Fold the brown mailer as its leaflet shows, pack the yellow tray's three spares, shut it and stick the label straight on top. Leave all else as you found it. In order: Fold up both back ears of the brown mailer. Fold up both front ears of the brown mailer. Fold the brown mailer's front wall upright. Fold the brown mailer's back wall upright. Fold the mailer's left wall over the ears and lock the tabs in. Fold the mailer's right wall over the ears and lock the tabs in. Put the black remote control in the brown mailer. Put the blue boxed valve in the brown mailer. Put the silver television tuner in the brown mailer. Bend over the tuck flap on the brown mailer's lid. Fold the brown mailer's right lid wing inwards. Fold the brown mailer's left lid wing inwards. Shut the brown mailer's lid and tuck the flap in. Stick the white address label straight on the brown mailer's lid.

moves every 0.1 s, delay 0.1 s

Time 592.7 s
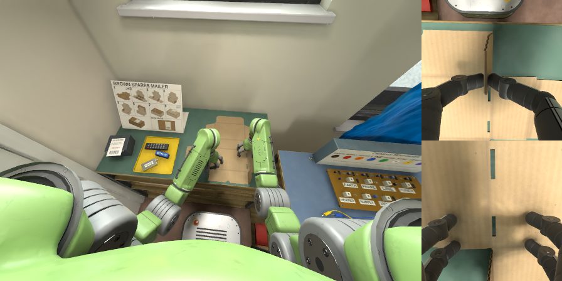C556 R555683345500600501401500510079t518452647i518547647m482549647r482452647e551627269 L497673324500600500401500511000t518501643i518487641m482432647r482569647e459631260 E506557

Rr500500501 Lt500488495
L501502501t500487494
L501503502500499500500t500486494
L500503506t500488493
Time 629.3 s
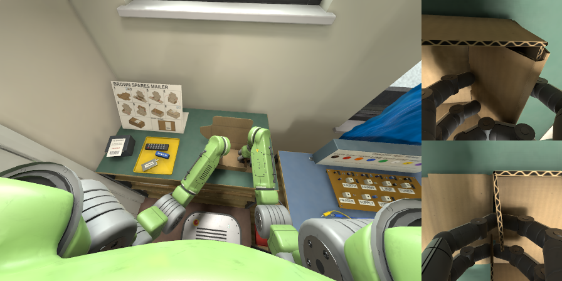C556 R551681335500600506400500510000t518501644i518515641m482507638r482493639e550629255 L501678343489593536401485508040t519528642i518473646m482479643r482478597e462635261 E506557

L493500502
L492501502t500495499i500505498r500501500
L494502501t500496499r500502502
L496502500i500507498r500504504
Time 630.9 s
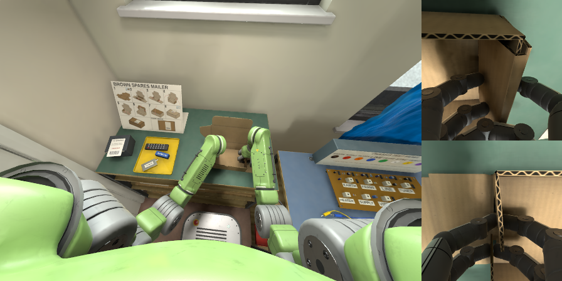C556 R551681335500600506400500510000t518501644i518515641m482507638r482493639e550629255 L497678344490593536401486509018t519518641i518484645m482491639r482477596e460635260 E506557

Lm500511494r500505509
hold
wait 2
L495501499499500494500
L494498499498502491500
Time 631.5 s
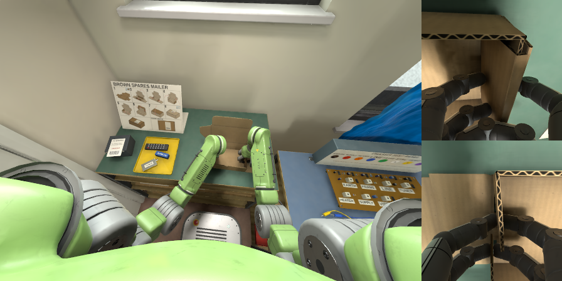C556 R550681335500600506401500510000t518501644i518515641m482507638r482493639e550629255 L498678344490593536401486509017t519519641i518485646m482493638r482477598e460635260 E506557

L494499499499501493500r500501499
Lr500500497
Lr500500495
Lr500499496
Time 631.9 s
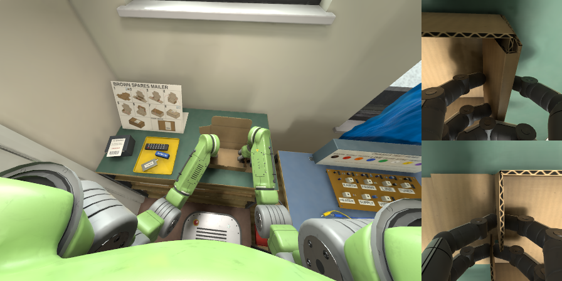C556 R551681335500600506400500510000t518501644i518515641m482507638r482493639e550629255 L497677344499594535401495512017t519518641i518485646m482493638r482479598e458636258 E506557

Li500508499m500507500r500499500
Li500512495m500511494r500500502
Li500512495m500511493
Li500512494
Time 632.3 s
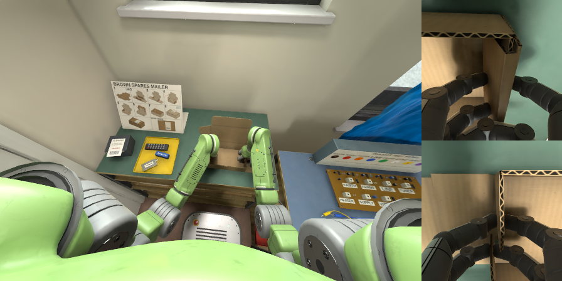C556 R551681335500600506400500510000t518501644i518515641m482507638r482493639e550629255 L497677344500594535401495512013t519518641i518489645m482494638r482478596e458636258 E506557

Li500512494r500500501
Lr500500502
Lr500500503
Lr500501504
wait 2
L498500500t499487499i500512494m500511493r500501499
Lt499486498
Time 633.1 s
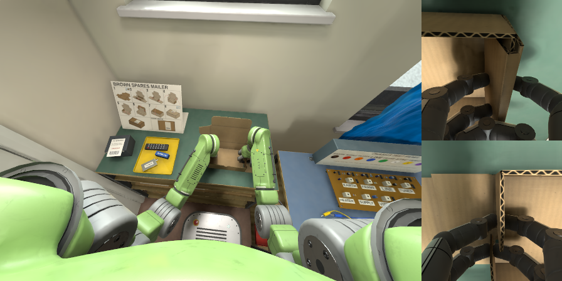C556 R551681335500600506400500510000t518501644i518515641m482507638r482493639e550629255 L497677344499594535401495511012t519519641i518491644m482495637r482478598e458636258 E506557

Lr500502498
hold
Lr500501501
Lr500500503
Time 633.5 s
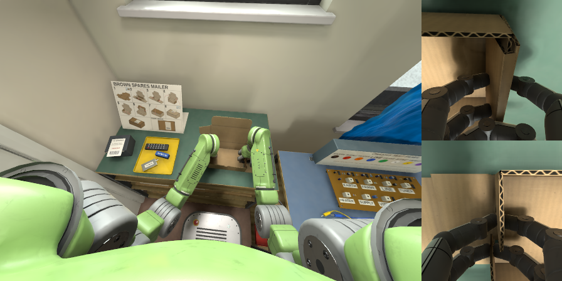C556 R551681335500600506400500510000t518501644i518515641m482507638r482493639e550629255 L497677344499594535401495512009t518516643i518491644m482494637r482479596e458636258 E506557

Lr500499504
hold
Lr500499501
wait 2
L499501500499501495500
L499500500499503491500r500501501
Lr500502502
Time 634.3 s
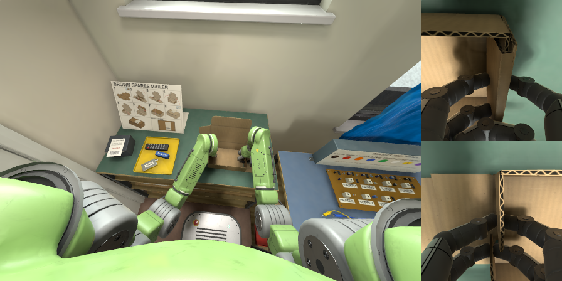C556 R551681335500600506400500510000t518501644i518515641m482507638r482493639e550629255 L497677344504594534401499513009t518516643i518491644m482494637r482477597e457636258 E506557

L500500500500500497500
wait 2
Lt500486496i500511495m500506500r500501501
Lt500481493i500512494m500511493r500501502
Lr500502503
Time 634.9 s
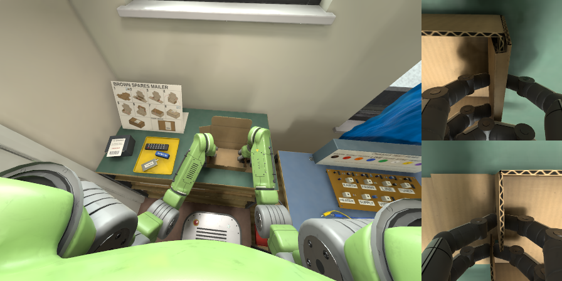C556 R551681335500600506400500510000t518501644i518515641m482507638r482493639e550629255 L497677344507594534401503515008t518516643i518492644m482494637r482478596e457636257 E506557

Lr500502503
Lm500512492r500502504
Lr500502505
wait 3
L499502500
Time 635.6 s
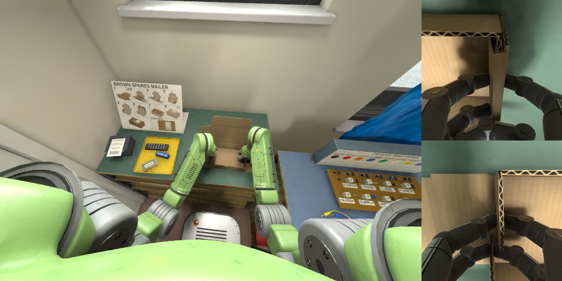C556 R551681335500600506400500510000t518501644i518515641m482507638r482493639e550629255 L497677344507594534401502515007t519515644i518492644m482494637r482478597e457636257 E506557

L498502500
L497502500
L496502500
hold
